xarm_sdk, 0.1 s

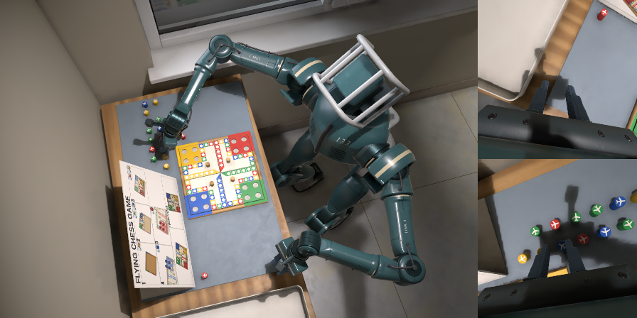R 576 -409 58, 36 -21 -91, -50 -87 0, 29. L 510 233 111, 42 -9 -90, -18 -98 1, 32. Base. Camera 734 369 1576, -22 -33 -92, -81 59 -2
right.set_servo_cartesian([576.4, -409.3, 58.1, 179.7, -24.6, -29.6])
right.set_gripper_position(223)
left.set_servo_cartesian([509.9, 233.0, 111.1, 179.1, -25.5, -10.0])
left.set_gripper_position(247)
base.move(0.0, 0.0, 0.0)

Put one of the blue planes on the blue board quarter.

right.set_servo_cartesian([576.1, -410.7, 56.1, 179.7, -24.5, -29.6])
left.set_servo_cartesian([510.0, 233.0, 110.8, 179.1, -25.5, -10.0])
base.move(0.0, -0.1, 0.0)
